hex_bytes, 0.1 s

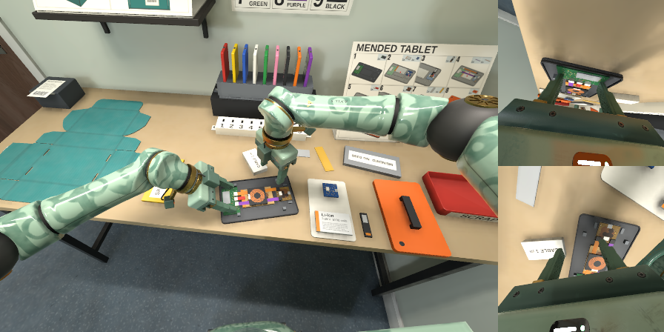R 65 480 366, 0 100 1, 54 1 -84, 66. L -52 514 300, 66 74 9, -14 0 99, 64. Base. Head -4 52. Camera 536, 0 78 62, 100 0 0

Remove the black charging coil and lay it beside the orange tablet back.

7268848077FF80698D66C8008008008008008006B9800800800800800
